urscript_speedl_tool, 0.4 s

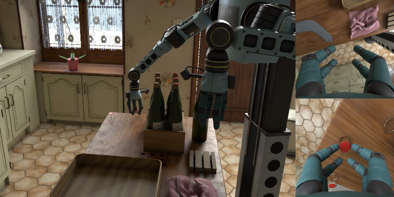R -66 684 1665, 0 100 0, 46 0 -89, 25, tips 18 -20 131, 19 22 131, -19 13 129, -19 -13 129. L 174 331 761, 0 100 0, 40 0 92, 38, tips 19 27 131, 19 -27 131, -19 -27 131, -19 26 131. Base. Camera 724, 0 34 94, 100 -1 0

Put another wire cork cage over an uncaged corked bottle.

speedl(in_tool([0.000, 0.003, -0.093, 0.00, 0.00, 0.04]), a=5) # right
rq_move(231) # right
set_thumb([0.000, 0.000, 0.000]) # right
set_index([0.000, 0.000, 0.000]) # right
set_middle([0.000, 0.000, 0.000]) # right
set_ring([0.000, 0.000, 0.000]) # right
speedl(in_tool([0.000, 0.000, 0.000, 0.00, 0.00, 0.00]), a=5) # left
rq_move(168) # left
set_thumb([0.000, 0.000, 0.000]) # left
set_index([0.000, 0.000, 0.000]) # left
set_middle([0.000, 0.000, 0.000]) # left
set_ring([0.000, 0.000, 0.000]) # left
set_base([0.000, 0.000, 0.000])
